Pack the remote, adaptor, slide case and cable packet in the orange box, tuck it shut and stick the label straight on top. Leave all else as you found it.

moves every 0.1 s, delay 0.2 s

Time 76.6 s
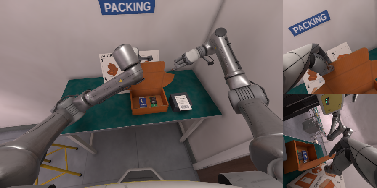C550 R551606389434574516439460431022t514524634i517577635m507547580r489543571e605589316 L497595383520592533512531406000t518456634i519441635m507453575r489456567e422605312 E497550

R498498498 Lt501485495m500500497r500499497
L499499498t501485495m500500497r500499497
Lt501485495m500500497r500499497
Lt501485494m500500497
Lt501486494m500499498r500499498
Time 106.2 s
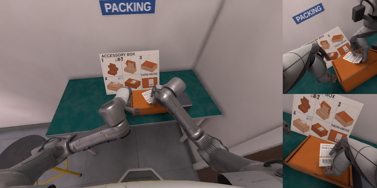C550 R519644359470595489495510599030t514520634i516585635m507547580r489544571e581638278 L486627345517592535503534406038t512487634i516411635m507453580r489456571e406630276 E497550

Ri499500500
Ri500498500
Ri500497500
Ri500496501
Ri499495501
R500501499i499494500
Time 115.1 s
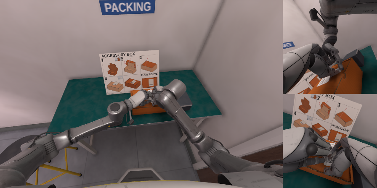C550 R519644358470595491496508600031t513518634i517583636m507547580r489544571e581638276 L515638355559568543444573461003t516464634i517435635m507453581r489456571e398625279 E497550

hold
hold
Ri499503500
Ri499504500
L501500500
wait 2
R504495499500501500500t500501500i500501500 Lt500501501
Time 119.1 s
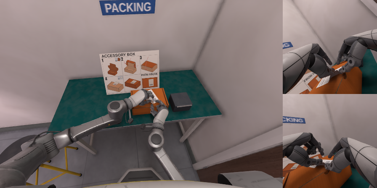C550 R521643350473540588572448546010t515532635i517570636m506547580r489544571e563647222 L515638355559568543444573461004t516464634i517435635m507453581r489456571e398624280 E497550

hold
R499501502e503501507
R497501505e506502512
R497501507e506502515
R498501506e506502513
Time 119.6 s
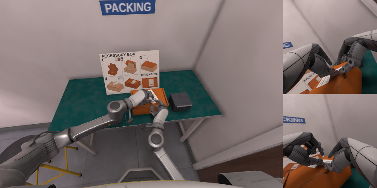C550 R521643351473540588572448546010t515532635i517570636m506547580r489544571e564647224 L515638355559568543444573461003t516463635i517435635m507453581r489456571e398624280 E497550

R498500505e506501513 Lt500503500
R499500505e506501512
R499499503
hold
Rt500499500
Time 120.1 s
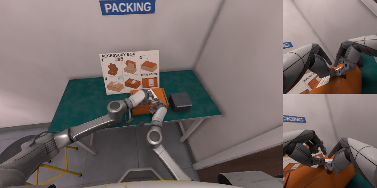C550 R519643354473540588572448546010t515532635i517570636m506547580r489544571e567647230 L515638355559568543444573461003t516464634i517435635m507453581r489456571e398624280 E497550

hold
L500499499t499504500i499498500
L497496497499500500500t499507500i500495500
L493494495499500501500t499507500
R500500501t500500499e504500506 L492494497497501504500t500502500i500497500
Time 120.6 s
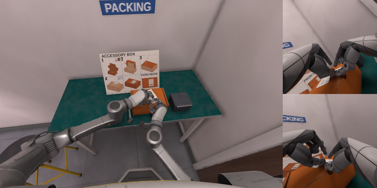C550 R519643354473540588572448546011t515532635i517570636m506547580r489544571e567647230 L515638355559568543444573461007t516466634i517434635m507453581r489456571e398624280 E497550

R499500502e507500510 L491498500495501508500t500498500
R499499503e507500512 L489500503492501513500
R499499503e506500510 L487502504490502516500
Rt500499501 L485502505489502517500
Rt500500501 L485502504489502518500
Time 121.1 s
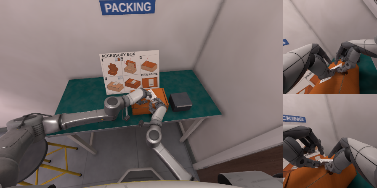C550 R519643355473540588572448546010t516532634i517570636m506547580r489544571e569647233 L510638355550579535435561456011t515469634i517431635m507453581r489456571e389607293 E497550

R501499499 L485501503489502518500e511417544
L486501504489501518500
Rt500499500 L486502505488501518500
Rt500498500 L487502504488502517500
L488501504490502516500
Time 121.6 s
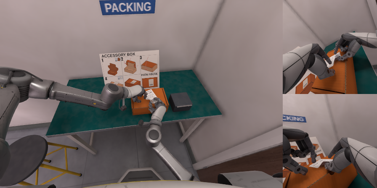C550 R519643355473540588572448546010t516532634i517570636m506547580r489544571e569647234 L500641356522596515419527448010t515468634i517431635m507453581r489456571e392561318 E497550

L491502503492501513500
L494504502495501509500
L497507500497501505500
R500499499 L499509499
L500510498
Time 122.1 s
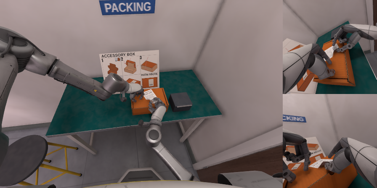C550 R519643355473540588573448546010t515532634i517570636m506547580r489544571e569647234 L495643358504600503415505448010t515468634i517431635m507453581r489456571e403542325 E497550

L501506498500500501500
hold
hold
Rt500501500 L501504499
Rt500502500i500497500
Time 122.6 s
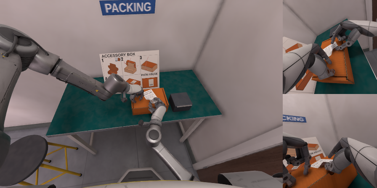C550 R519643355473540588572448546011t515531634i517570636m506547580r489544571e569647234 L495645358502600502415503448010t516468634i517431635m507453581r489456571e405541326 E497550

Rt501505500i501494500e504500505
R500500499i501493500
Rt501504500i501493500
Rt500504500i500494500
Rt500504500i500493499
